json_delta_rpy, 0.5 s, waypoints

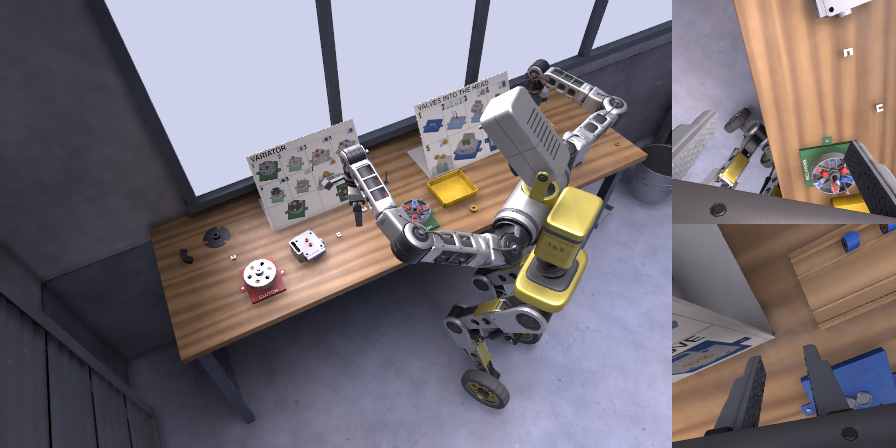R 267 -559 126, 0 1 -100, -65 -76 0, 34. L 471 308 286, 0 0 -100, 61 -80 0, 110. Base. Camera -127 1060 1371, 44 -47 -77, -80 -59 -9

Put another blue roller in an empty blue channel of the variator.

{"right": {"position": {"x": -8.1, "y": -112.1, "z": -18.1}, "rotation": {"roll": -0.5, "pitch": 0.1, "yaw": 9.8}}, "left": {"position": {"x": 0.2, "y": -0.1, "z": -0.1}}, "base": {"forward": 0.0, "left": -0.1, "turn_left": 0.0}}
